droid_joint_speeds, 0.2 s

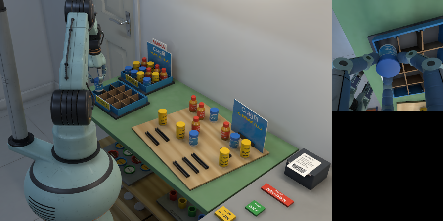R joints -31 48 78 -3 50 97, 518 311 111, 1 0 -100, 43 -90 0, 34, tips 0 -24 146, 22 13 146, -22 13 146. Torso joints 323. Base. Camera -823 -794 1064, 73 40 -55, 48 -88 0

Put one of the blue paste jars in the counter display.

[0.00, 0.09, -0.03, 0.00, -0.06, 0.00, 0.86, 0.000, 0.000, 0.000, 0.000, 0.000, 0.000, 0.000, 0.000, 0.000, 0.000, 0.000, 0.000, 0.00]
